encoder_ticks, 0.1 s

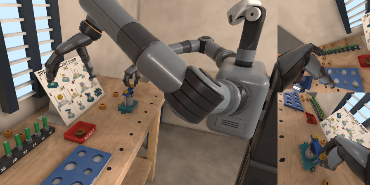R joints 81 74 -78 109 97 -45 1, 604 -145 130, -1 0 -100, 64 77 -1, 20, tips 13 28 123, 25 65 124, 6 66 124, -13 40 63. L joints 94 104 -62 94 -98 94 -132, 514 416 373, 0 0 -100, -79 -61 0, 96, tips 17 13 122, 29 -106 123, 6 -107 125, -18 -107 121. Torso joints 685. Base. Camera 69 860 588, 40 -82 -41, -89 -45 5
2966,2893,1157,3290,3152,1531,2061,20,13,28,123,25,65,124,6,66,124,-13,40,63,3113,3228,1338,3119,936,3113,541,96,17,13,122,29,-106,123,6,-107,125,-18,-107,121,685,0,0,2048

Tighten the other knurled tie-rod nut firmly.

2976,2915,1108,3367,2913,1539,2429,6,20,53,114,24,51,120,6,53,119,-13,40,60,3114,3225,1338,3118,934,3115,543,96,17,13,122,29,-106,123,6,-107,125,-18,-107,121,685,0,0,2048
